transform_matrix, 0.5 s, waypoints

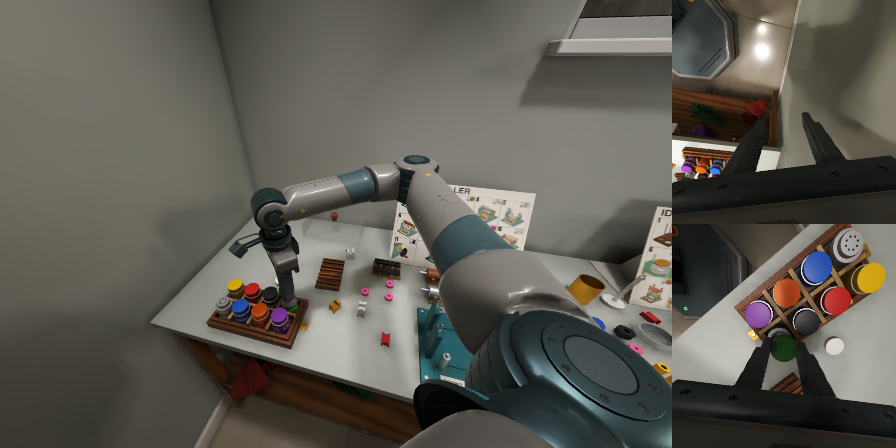R 519 -170 104, 1 0 -100, 100 -9 1, 40. L 435 407 269, 23 -13 -96, 50 87 0, 58. Base. Head -36 36. Camera 125 -50 607, 65 -48 -59, -59 -81 0
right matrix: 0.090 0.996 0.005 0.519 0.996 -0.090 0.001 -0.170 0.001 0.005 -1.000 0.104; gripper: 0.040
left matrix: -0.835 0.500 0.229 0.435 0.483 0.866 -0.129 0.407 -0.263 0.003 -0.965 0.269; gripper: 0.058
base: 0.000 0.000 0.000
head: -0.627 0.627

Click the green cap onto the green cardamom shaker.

right matrix: 0.096 0.995 0.002 0.511 0.995 -0.096 0.004 -0.168 0.004 0.001 -1.000 0.098; gripper: 0.030
left matrix: -0.835 0.500 0.229 0.435 0.483 0.866 -0.128 0.407 -0.263 0.004 -0.965 0.269
head: -0.624 0.627
